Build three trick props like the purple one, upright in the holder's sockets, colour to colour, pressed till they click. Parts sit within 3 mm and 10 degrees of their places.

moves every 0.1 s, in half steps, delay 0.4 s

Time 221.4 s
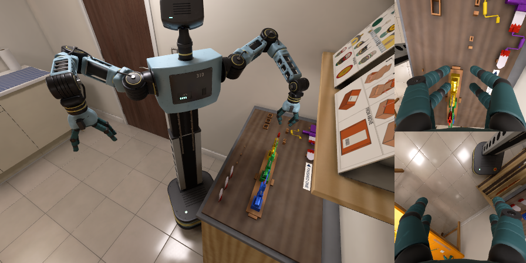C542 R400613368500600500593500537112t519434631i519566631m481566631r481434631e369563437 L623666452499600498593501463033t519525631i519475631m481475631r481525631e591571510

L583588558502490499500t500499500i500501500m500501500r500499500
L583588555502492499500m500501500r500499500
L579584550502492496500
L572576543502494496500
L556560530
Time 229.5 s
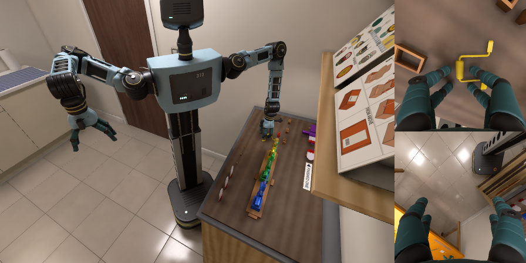C542 R400613368500600500593500537112t519434631i519566631m481566631r481434631e369563437 L607709474500600500502500400031t519523631i519476631m481478631r481522631e600582500

L497460500
L497478500i500501500
hold
hold
hold
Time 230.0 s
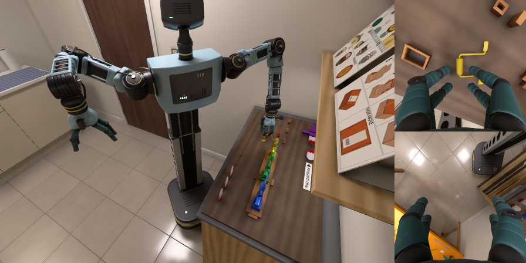C542 R400613368500600500593500537112t519434631i519566631m481566631r481434631e369563437 L607702474500600500503500400031t519523631i519476631m481477631r481523631e597577503

hold
L500488500
L500474500
L500456500
L500448500
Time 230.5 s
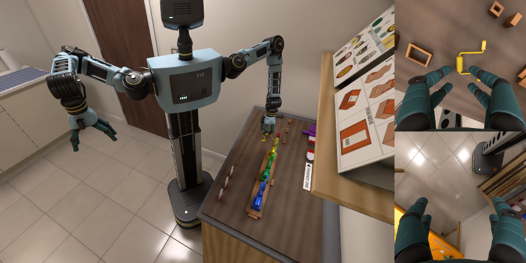C542 R401613368500600500593500537112t519434631i519566631m481566631r481434631e369563437 L607701474500600500502500400031t519523631i519476631m481477631r481523631e597577504

L498454501
L498468501
L499484498
hold
hold
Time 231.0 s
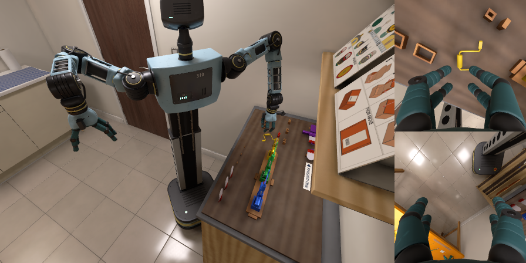C542 R400613368500600500593500537112t519434631i519566631m481566631r481434631e369563437 L607693474501600500502500400031t519523631i519476631m481477631r481523631e593571507

hold
hold
B500499501
B499494508
B498483520
B496470535
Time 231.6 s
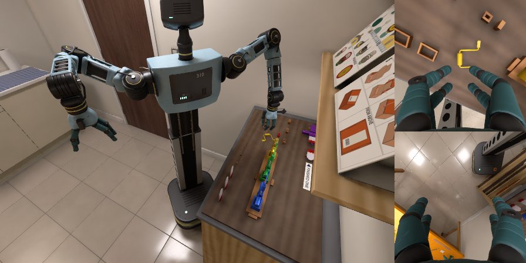C542 R400613368500600500593500537112t519434631i519566631m481566631r481434631e369563437 L607691474500600500502500400031t519523631i519476631m481477631r481523631e592570508

L490494498 B495458549
B495449560
B495442568
B495438572
B495437574
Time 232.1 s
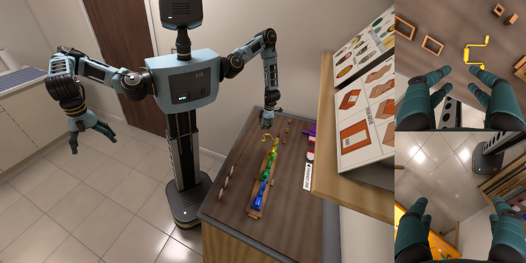C542 R401612361500600500590500543112t519434631i519566631m481566631r481434631e361563425 L599692481500600500509500400031t519523631i519476631m481477631r481523631e577569515

B495440571
B495446565
B496454555
B496463543
B497475529
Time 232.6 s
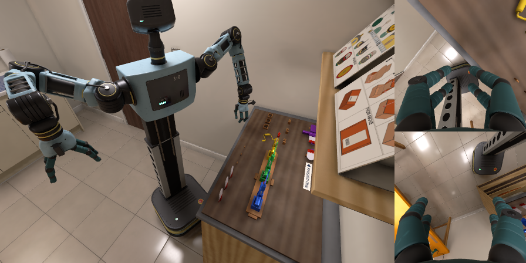C542 R396613334500600500577500564112t519434631i519566631m481566631r481434631e344563385 L560691498500600500534500406031t519523631i519476631m481477631r481523631e531569527

B498488514
hold
hold
hold
hold
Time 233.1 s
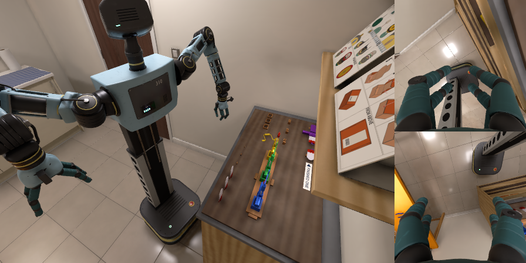C542 R398613315500600501566499575112t519434631i519566631m481566631r481434631e340563362 L533691504501600500548500412031t519523631i519476631m481477631r481523631e505570528

hold
L509498492499494498500
L528500489493486498500
L558506484486468496500
L579510478479452494500
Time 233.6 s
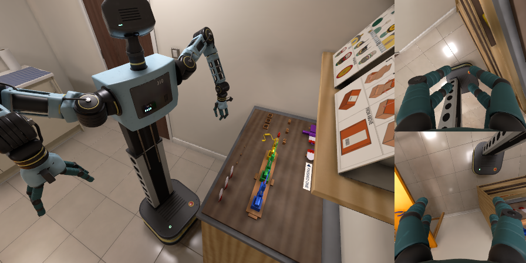C542 R400613316500600500566500575112t519434631i519566631m481566631r481434631e340563363 L534691505500600500548500412031t519523631i519476631m481477631r481523631e505569528

L589512474475438493500
L590510472472430493500
L585508473471426491500
L581506474469424490500
L574504475468424488500e510528499
